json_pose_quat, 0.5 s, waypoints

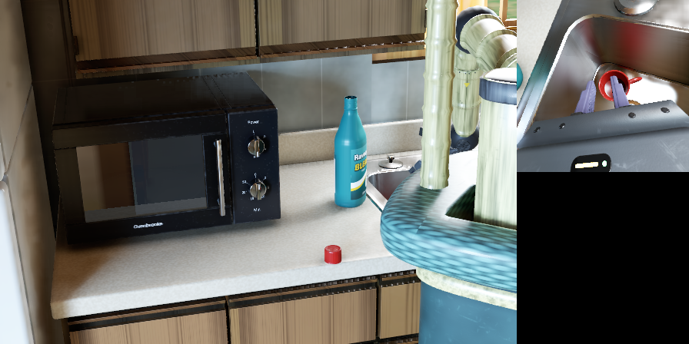R 531 431 159, 13 62 -78, 97 -24 -4, 28. Camera -1191 -263 913, 78 52 -35, 55 -84 -4
{"arm": {"position": [0.531, 0.431, 0.159], "rotation": [0.219, -0.747, -0.574, -0.253], "gripper": 0.028}}

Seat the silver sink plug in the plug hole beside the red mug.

{"arm": {"position": [0.604, 0.475, 0.243], "rotation": [0.216, -0.759, -0.558, -0.256], "gripper": 0.052}}
